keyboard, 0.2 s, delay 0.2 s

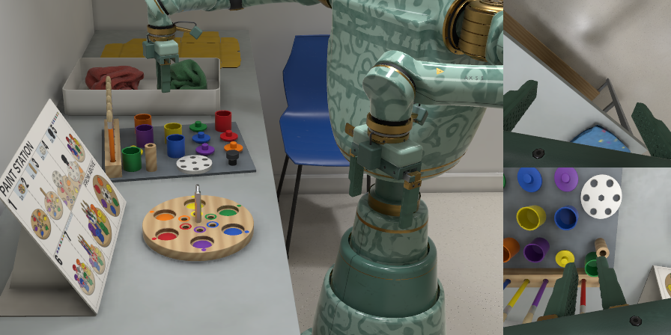R -209 622 1689, 0 100 -1, 40 -1 -91, 23. L 215 571 1014, -1 100 0, 54 0 -84, 110. Base. Camera 843, 1 45 89, 100 -1 0

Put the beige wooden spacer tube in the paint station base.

R> a13 f31 s14 k1 e1 z29
